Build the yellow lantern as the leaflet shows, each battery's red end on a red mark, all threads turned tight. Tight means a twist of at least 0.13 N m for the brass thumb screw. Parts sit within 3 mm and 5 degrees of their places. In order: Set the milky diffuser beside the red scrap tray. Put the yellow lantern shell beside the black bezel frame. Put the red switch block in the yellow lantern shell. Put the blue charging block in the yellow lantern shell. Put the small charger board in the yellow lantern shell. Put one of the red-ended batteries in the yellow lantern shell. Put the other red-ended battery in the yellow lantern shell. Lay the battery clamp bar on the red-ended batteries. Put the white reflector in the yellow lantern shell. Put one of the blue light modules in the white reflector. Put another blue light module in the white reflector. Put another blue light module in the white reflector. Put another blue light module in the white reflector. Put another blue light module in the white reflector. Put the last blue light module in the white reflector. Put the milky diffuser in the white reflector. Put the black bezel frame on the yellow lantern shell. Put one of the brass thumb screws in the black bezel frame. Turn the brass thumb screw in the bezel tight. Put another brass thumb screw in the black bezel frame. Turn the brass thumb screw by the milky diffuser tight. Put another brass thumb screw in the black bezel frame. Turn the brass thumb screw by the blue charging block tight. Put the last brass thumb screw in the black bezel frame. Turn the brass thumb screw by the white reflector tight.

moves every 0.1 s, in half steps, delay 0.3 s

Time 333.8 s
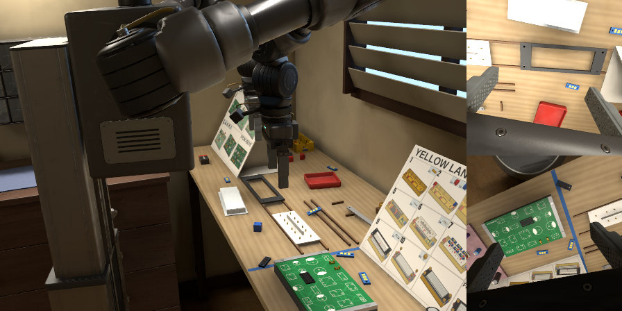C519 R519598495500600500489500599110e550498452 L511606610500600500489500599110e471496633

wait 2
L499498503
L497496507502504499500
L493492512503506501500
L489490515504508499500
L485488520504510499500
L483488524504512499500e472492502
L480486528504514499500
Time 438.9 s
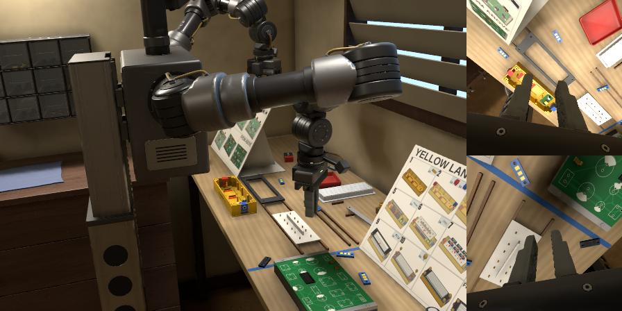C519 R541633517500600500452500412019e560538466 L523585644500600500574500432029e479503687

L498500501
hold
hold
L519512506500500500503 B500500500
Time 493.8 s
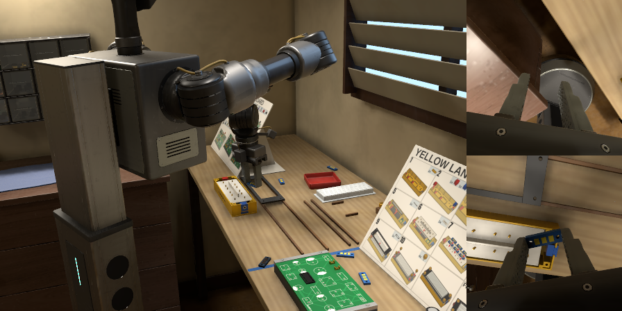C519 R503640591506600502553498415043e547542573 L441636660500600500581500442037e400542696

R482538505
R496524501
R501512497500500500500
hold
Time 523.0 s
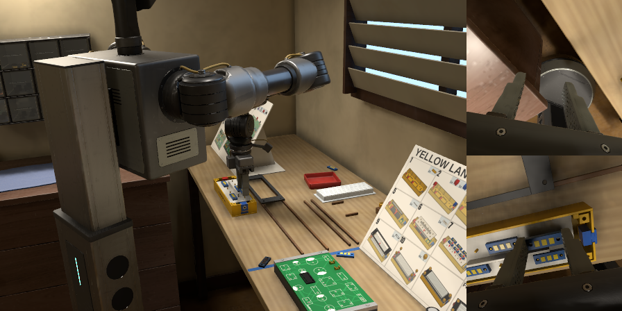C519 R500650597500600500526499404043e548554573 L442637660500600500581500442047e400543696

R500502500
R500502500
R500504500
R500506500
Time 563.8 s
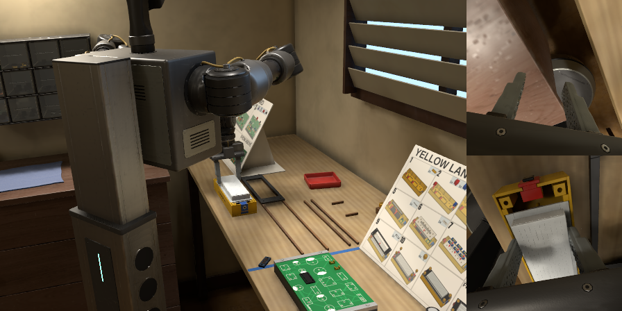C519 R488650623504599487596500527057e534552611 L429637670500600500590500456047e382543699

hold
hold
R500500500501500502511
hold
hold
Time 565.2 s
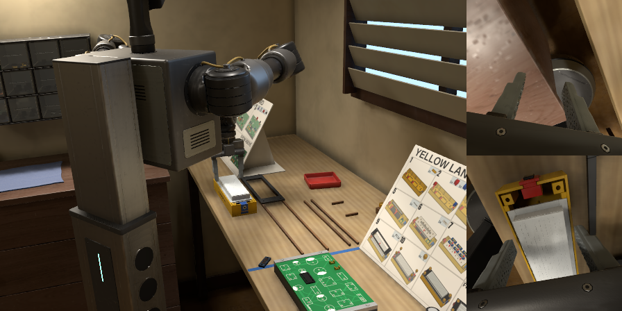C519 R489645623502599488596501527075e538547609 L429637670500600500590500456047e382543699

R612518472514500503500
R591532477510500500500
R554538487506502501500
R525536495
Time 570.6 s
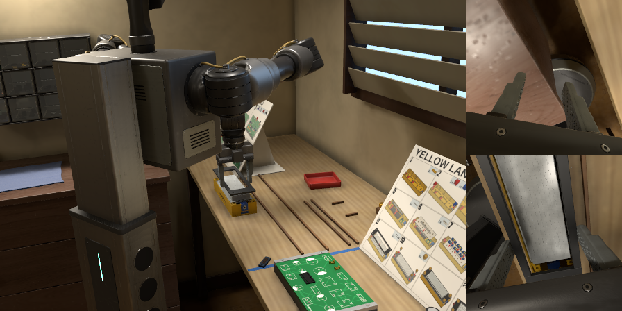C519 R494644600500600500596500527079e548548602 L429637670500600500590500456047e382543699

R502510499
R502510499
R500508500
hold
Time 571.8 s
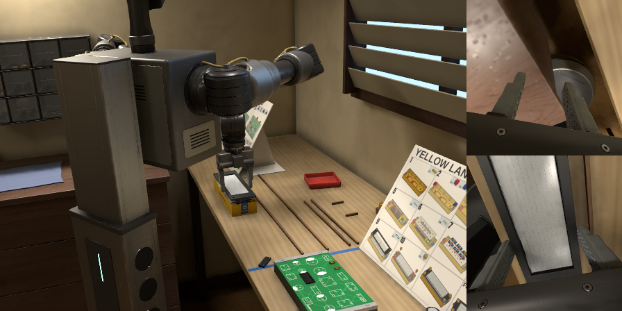C519 R494648600500600500596500527079e549552602 L429637670500600500590500456047e382543699

R502512499
R499510498
R500512500
R500508500
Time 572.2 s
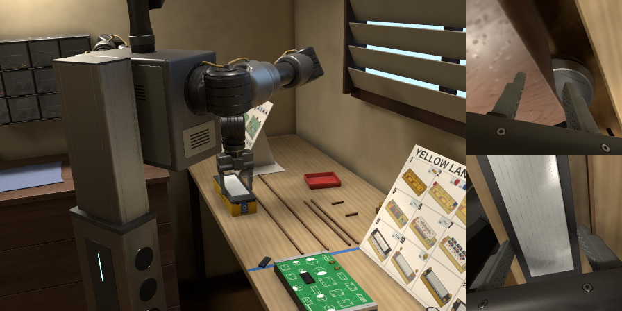C519 R494650600500600500596500527079e549554602 L429637670500600500590500456047e382543699

R500500500
hold
hold
hold
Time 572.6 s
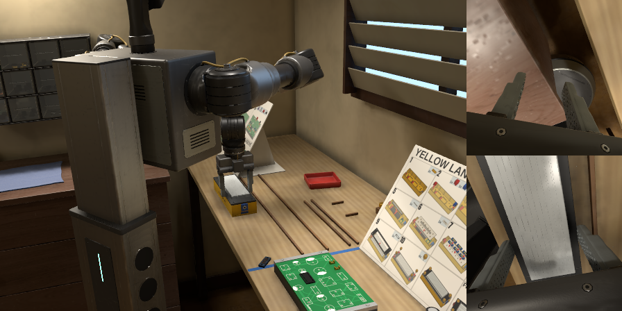C519 R494651600500600500596500527079e549556603 L429637670500600500590500456047e382543699

hold
hold
R500500500500500500510
R500500500499500503509
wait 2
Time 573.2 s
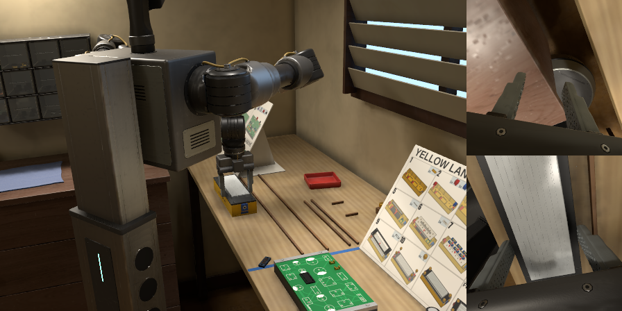C519 R494651600500600500596500527079e548555603 L429637670500600500590500456047e382543699

hold
hold
R499474498
R506448498499502498492
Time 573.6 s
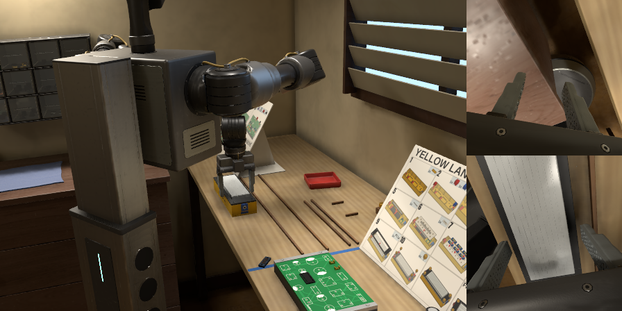C519 R494651600499600500596501527088e549556602 L429637670500600500590500456047e382543699

R532434497499518496500
R562444494498536494484
R591466491497554492500
R606486488497562492489
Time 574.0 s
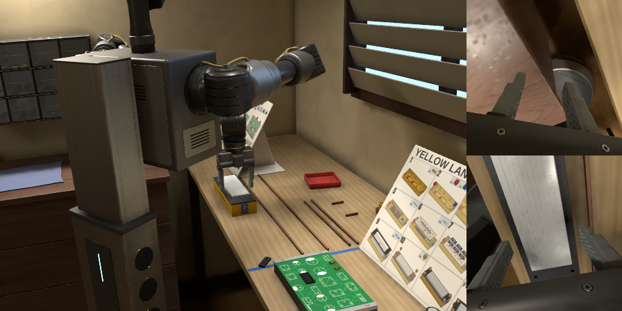C519 R496644600500600500597500524080e550548601 L429637670500600500590500456047e382543699

R613498488496568491500
R613500488498568489490e566482426
R611500489499568488500
R612500486501566487492
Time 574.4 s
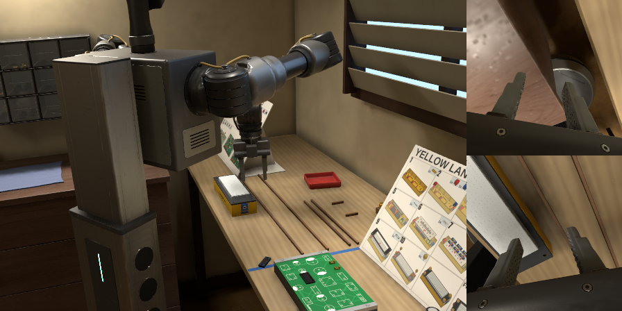C519 R514640598504600497599495486057e563543589 L430637670500600500590500456047e382543699

R612500484500568486500
R613500481503568486494
R611500477503568486500
R610500473504568485496
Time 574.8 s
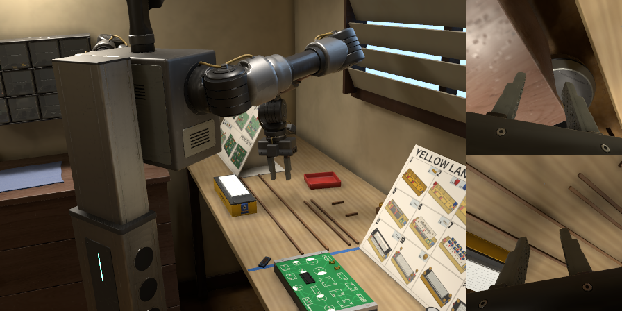C519 R532640596509599494586489450039e572541578 L429637670500600500590500456047e382543699

R609500469504568485500e529494432
R606500464506566484500
R607500461508566483500
R606498456508566483500
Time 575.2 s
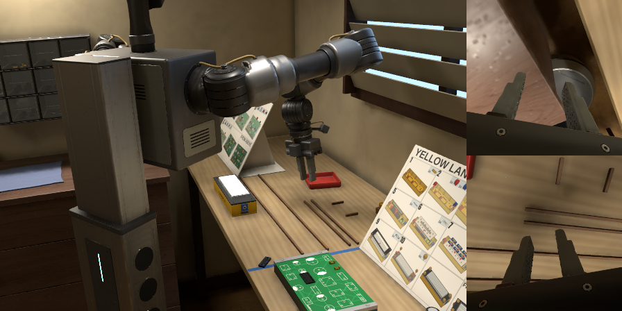C519 R553640591515598491555484418029e580540564 L429637670500600500590500456047e382543699

R604500453509566482500
R603500452509566482500
R601500450511564480500e513502438
R601500453511564480500
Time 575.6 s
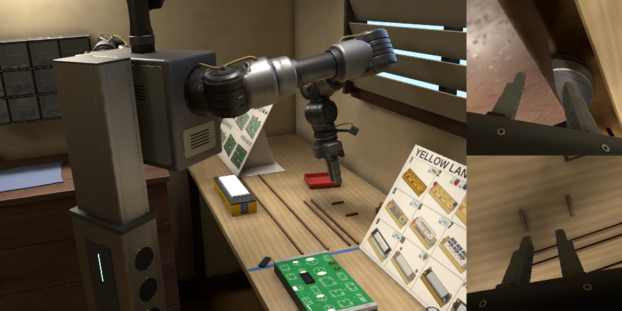C519 R573640584520597488513485402029e584540551 L429637670500600500590500456047e382543699

R593500456511558480500
R582504461510552483500
R560510471508538487500
R538514481504524492500
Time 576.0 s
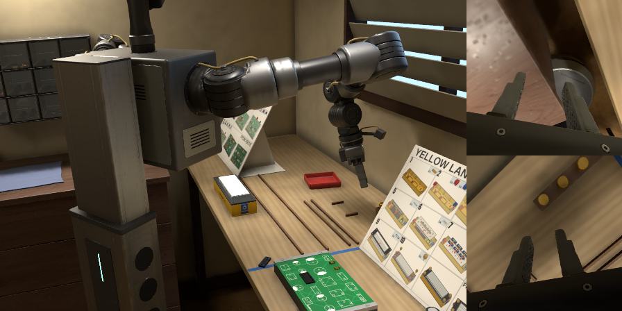C519 R594640574526595484466494406029e588541536 L429637670500600500590500456047e382543699

R519510492502512496500
R506504498501504497500
hold
hold
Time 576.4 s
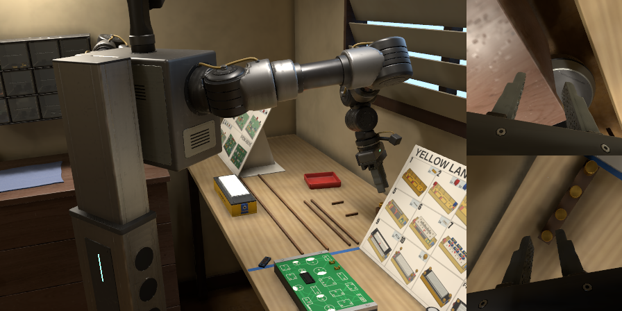C519 R603642570529594482449499414029e588543532 L429636670500600500590500456047e382543699

hold
R499518498
R498536497
R498550497
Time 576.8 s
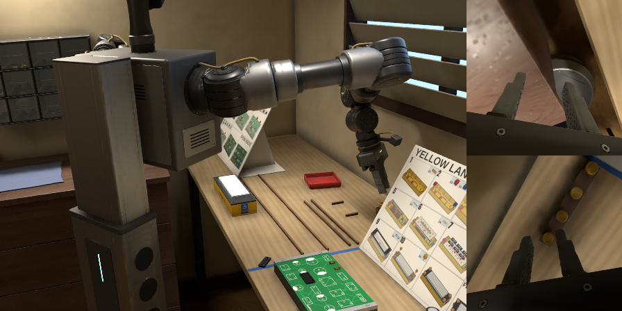C519 R603642570529594482448500414029e588544532 L429637670500600500590500456047e382543699

R499550498
R498540501
R500526500
R500510500
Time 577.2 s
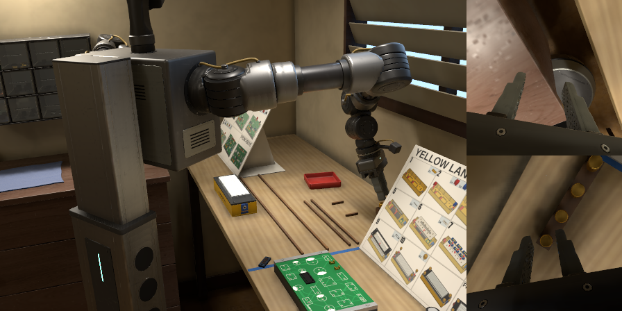C519 R603650569529594482448500414029e589548534 L429637670500600500590500456047e382543699

R499504498
hold
hold
hold
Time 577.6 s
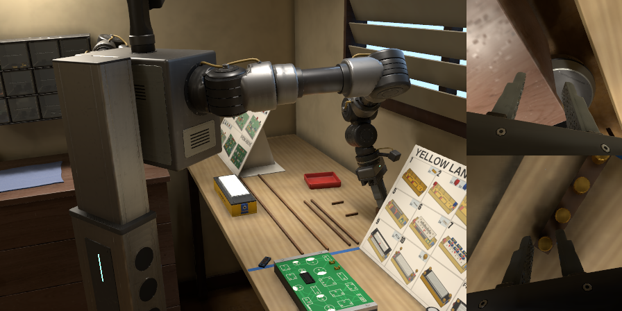C519 R603653569529594482449500414029e589551535 L429637670500600500590500456047e382543699

R500500500500500500471
hold
hold
hold
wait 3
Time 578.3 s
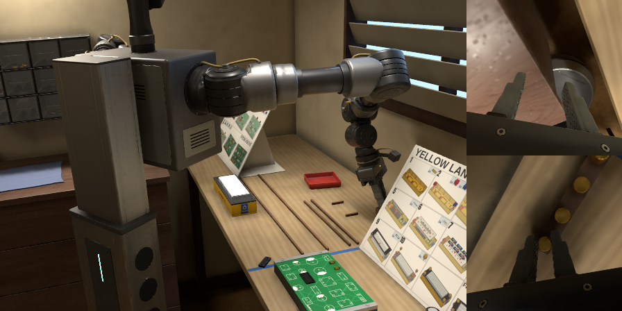C519 R603653569529594482449500414017e589551535 L429637670500600500590500456047e382543699

hold
R500472500e499478496
R497446502500498500500e499462491
R485426510496486505500e497450492
R466428518491468511500e495454503
R447450532486448519500e493464525
R430474543483434524500
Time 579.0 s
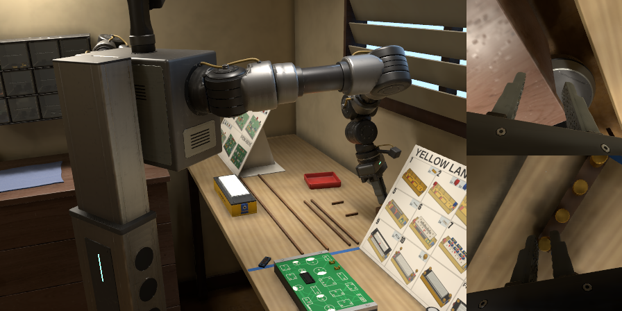C519 R602647569530594483449500414016e588545533 L430637670500600500590500456047e382543699

R421494547482426527500
R419496548484424526500
R419496548486424526500
R419496548486424526500
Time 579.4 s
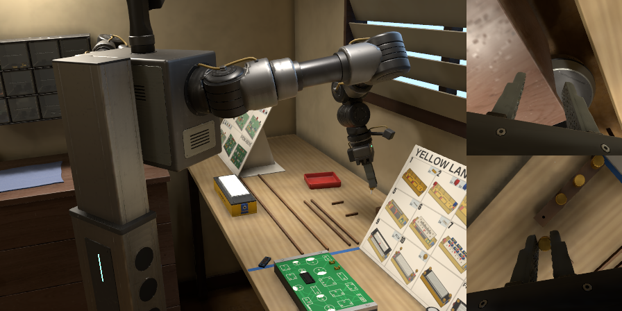C519 R592639575524596483482487402016e587540540 L429637670500600500590500456047e382543699

R419496548489422527500e484488555
R419496548491422526500e482488556
R421496547494422526500e482488551
R419496548494422526500
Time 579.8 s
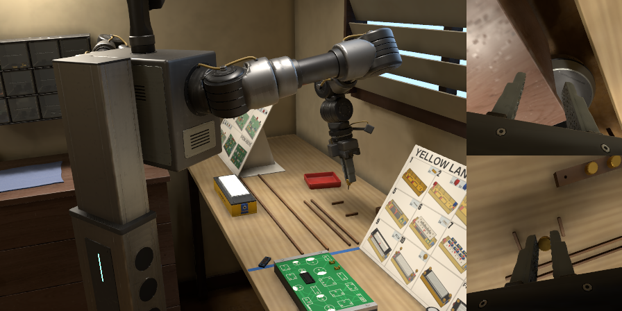C519 R577638584516597484533479408016e585539550 L429636670500600500590500456047e382543699

R421496547495422525500
R419494548498420526500
R421494547500422524500
R419496548501422526500
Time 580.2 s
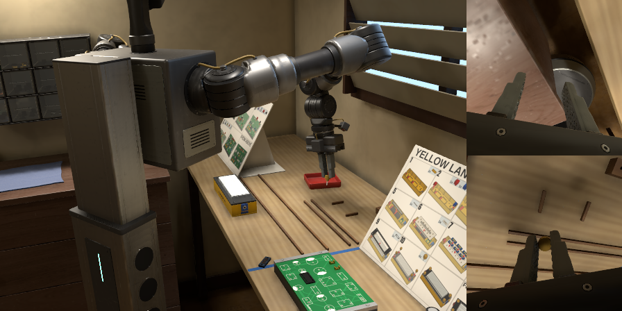C519 R562638593507599485576485437016e581537560 L429637670500600500590500456047e382543699

R419496548503420525500
R421496547504420524500e472492548
R421494547507422524500
R422494549509422523500
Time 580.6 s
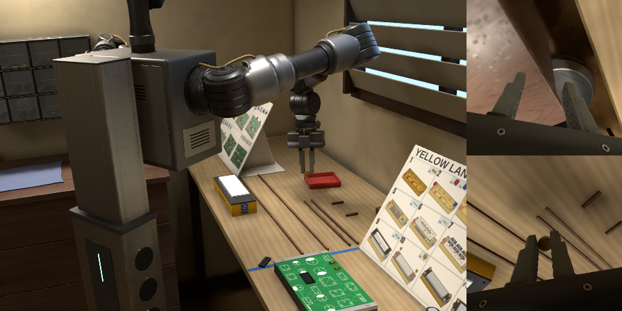C519 R547637602499599486599499483016e576537569 L429637670500600500590500456047e382543699

R420494550509422523500
R421494547511422524500
R421494547513422523500
R421494547516422523500
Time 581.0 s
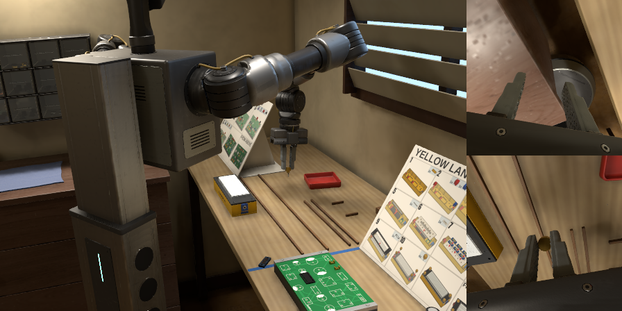C519 R532636611490599487593513534016e570536579 L429637670500600500590500456047e382543699

R421496547517422522500e460496544
R419496548517422522500e458498545
R421494547519424521500e457498544
R419494548520424522500
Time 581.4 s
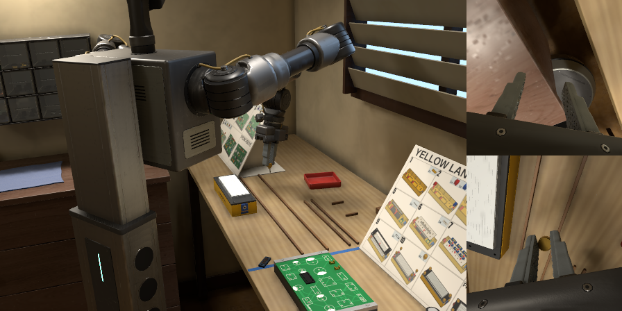C519 R520635619483598488567520571016e565537585 L429637670500600500590500456047e382543699

R421494547523424523500
R422498546525426522500
R433514541522436519500
R447532532519450514500
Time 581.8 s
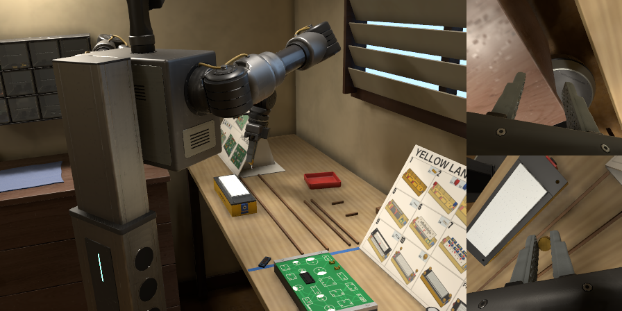C519 R503634629474596489515515598016e555537595 L429637670500600500590500456047e382543699

R469542519510472508500
R487542506505488504500
R498528501
hold
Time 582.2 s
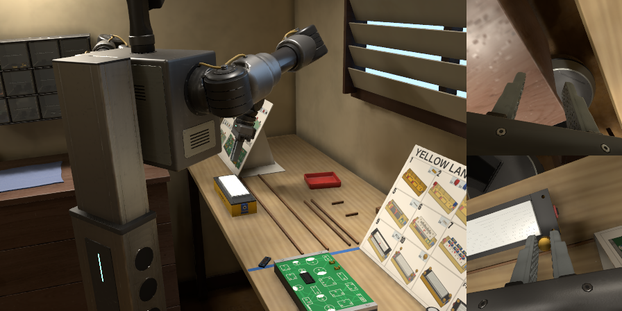C519 R491637637467594490475501597016e549541601 L429637670500600500590500456047e382543699

hold
hold
R502500499
R504502499
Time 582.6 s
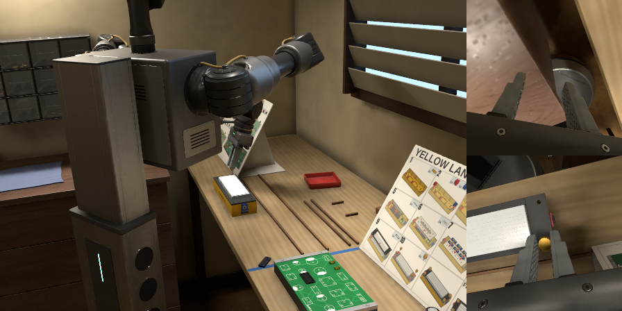C519 R490642637467594491473500596016e548544602 L429637670500600500590500456047e382543699

R504504499
R503504501
R500504500
hold
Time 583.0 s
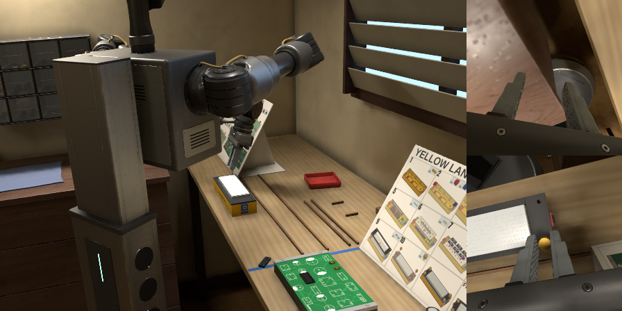C519 R490642637467594491473500596016e548544602 L429637670500600500590500456047e382543699

R500502500
R500502500
R499504498
R499508498
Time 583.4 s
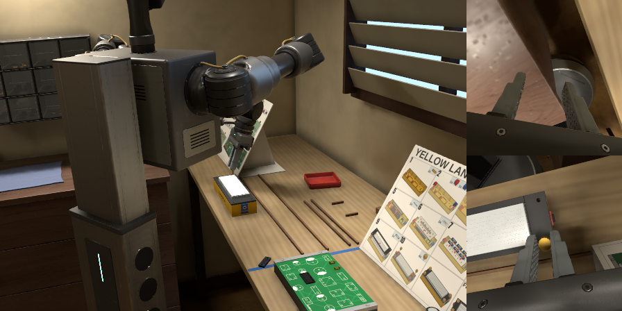C519 R490643637467594491473500596016e548545602 L429637670500600500590500456047e382543699

R499510498
hold
hold
hold
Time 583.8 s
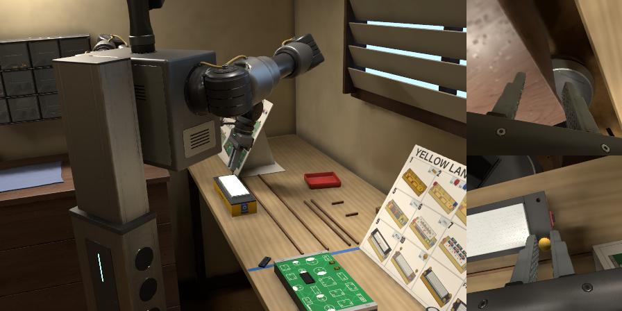C519 R490644637467594491473500596016e548545602 L429637670500600500590500456047e382543699

R502502499
R502506499
R500508500
R500508500
R500506500
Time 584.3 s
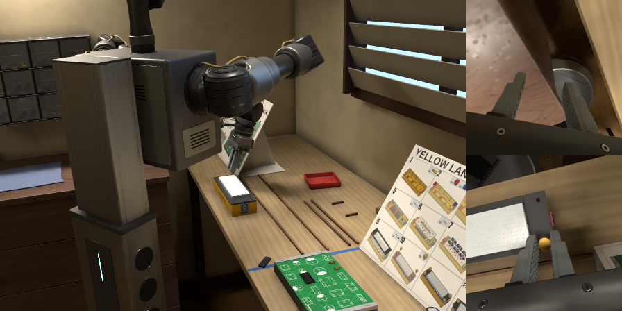C519 R490645637467594491473500596016e548546602 L429637670500600500590500456047e382543699

R500504500
R500502500502500499500
hold
hold
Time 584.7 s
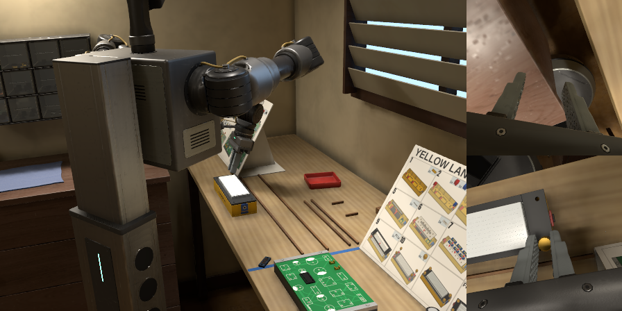C519 R490646637467594490473500596016e548547603 L429637670500600500590500456047e382543699

R500502500500500500510
R500502500500500500508
hold
hold
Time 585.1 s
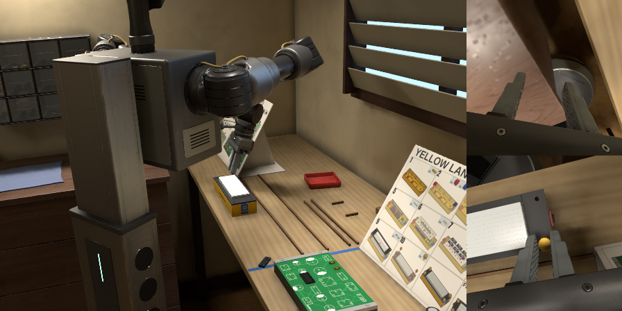C519 R490646637467594491473500596016e548547603 L429637670500600500590500456047e382543699

R499498498502498499500
R500498500505490494500
R502500499509480489500
R503500501513474487500
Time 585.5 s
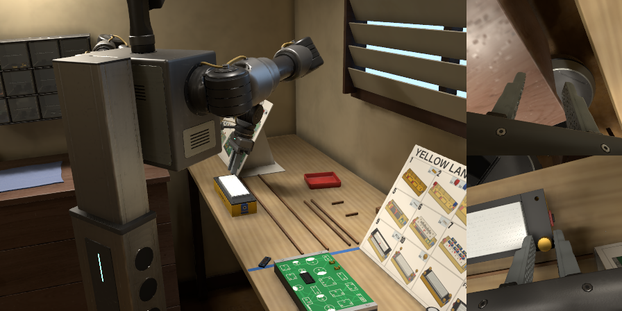C519 R490647637467594491473500596024e548547603 L429637670500600500590500456047e382543699

R502500499511472485500
R503500501511472485500
R500500500511472485500
R503500501510472483500
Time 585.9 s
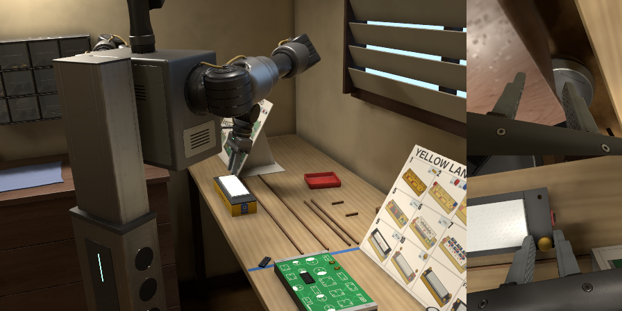C519 R491647637474596493461496592024e544544605 L429637670500600500590500456047e382543699

R503500501510472483500
R503500501508472483500
R502500499508472483500
R503500501508472483500
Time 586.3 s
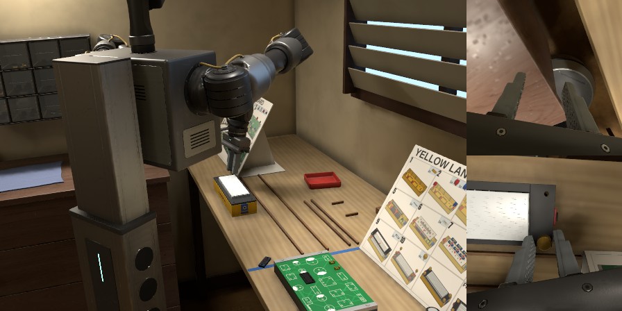C519 R491647637484599496447495584024e540541607 L429637670500600500590500456047e382543699

R503500501506474484476
R500500500503482491500
R500500500501492494500
hold
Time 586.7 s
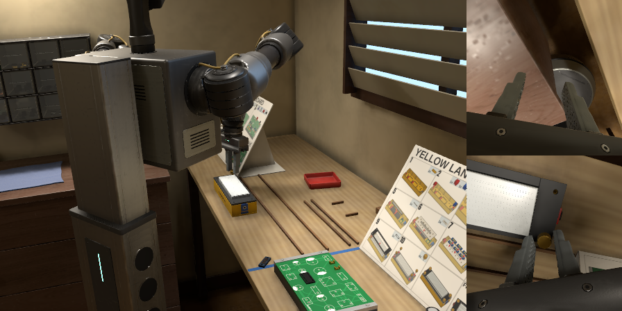C519 R492647637497600499430498571024e531537610 L429637670500600500590500456047e382543699

R500500500500508500500
R500500500500548500500e504506499
R500500500500592500500
R500500500500624500500
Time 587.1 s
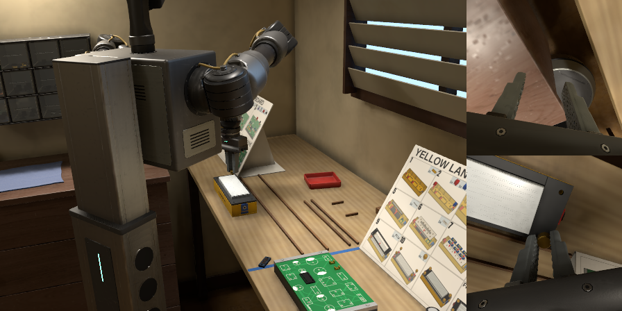C519 R492647637500600500426500567016e530536611 L429637670500600500590500456047e382543699

R500500500500632500500
R500500500500634500500
R499500498501634502500
R499500498501632502500
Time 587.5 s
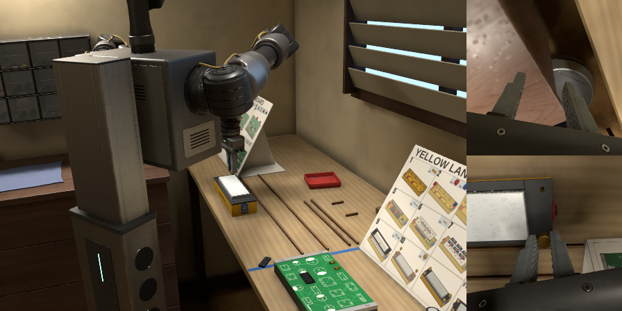C519 R491647637500600500475500597016e532540610 L429637670500600500590500456047e382543699

R499500498501634502500e514526495
R500500500500634500500
R500500500498634501500
R499500498498634501500
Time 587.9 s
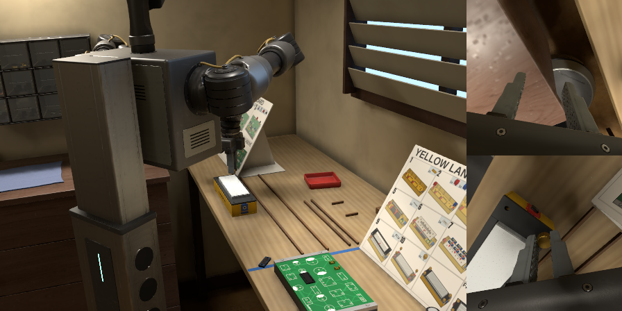C519 R491647637500600500549500587016e536545610 L429637670500600500590500456047e382543699

R499500498500634500500
R499500498500634500500e506518498
R499500498500634500500e503504501
R499500498500632500500
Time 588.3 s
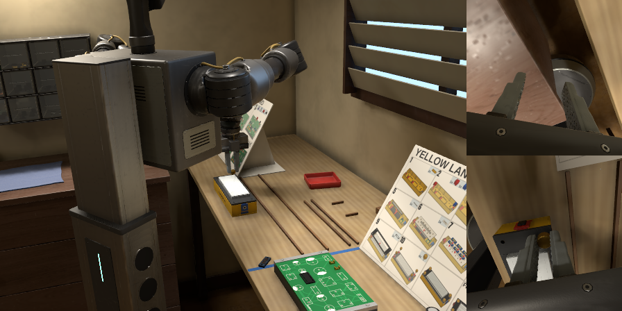C519 R491647637500600500600500510016e538552609 L429637670500600500590500456047e382543698

R499500498500634500500e501498502
R499500498501634502500e504500499
R499500498501634502500e500492500 Le500498500
R499500498501634502500e502500499 Le500498500
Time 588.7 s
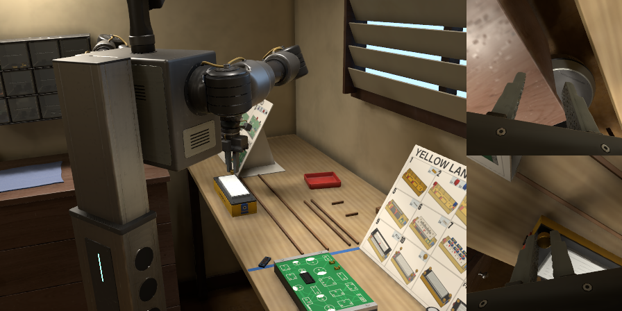C519 R491647637501600500579500439016e538553609 L429637670500600500590500456047e382543699

R500500500498632501500
R500500500498634501500e503502501
R500500500500634500500e501504502
R500500500500634500500e498492501
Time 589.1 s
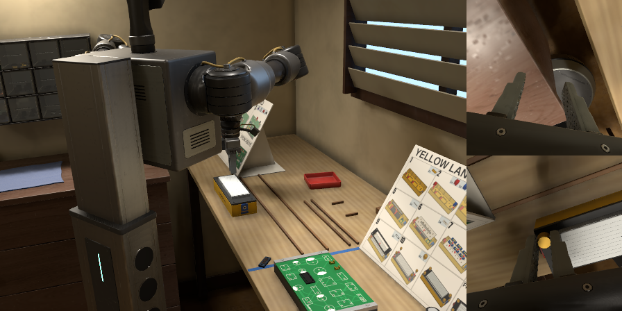C519 R492647637500600500505500400016e538552609 L429637670500600500590500456047e382542699

R500500500500634500500e500500500
R500500500501636502500
R500500500500626500500e505516497
R500500500500586500500
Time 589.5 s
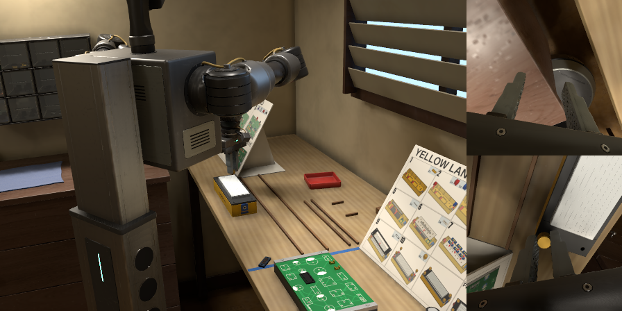C519 R491647637500600500421500439016e538553609 L429637670500600500590500456047e382542698

hold
R500500500500510500500
hold
hold
